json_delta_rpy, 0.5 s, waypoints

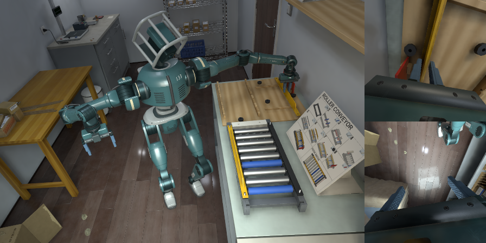R 279 -420 202, 0 0 -100, 0 100 0, 110. L 137 795 56, 0 0 -100, -39 -92 0, 20. Base. Camera 1250 -288 972, -76 22 -61, 37 92 -12

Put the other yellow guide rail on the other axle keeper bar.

{"right": {"position": {"x": -0.1, "y": 0.0, "z": -0.1}}, "left": {"position": {"x": -0.1, "y": 0.2, "z": -0.2}, "grip": 0.00}, "base": {"forward": 0.1, "left": -0.1, "turn_left": 0.0}}
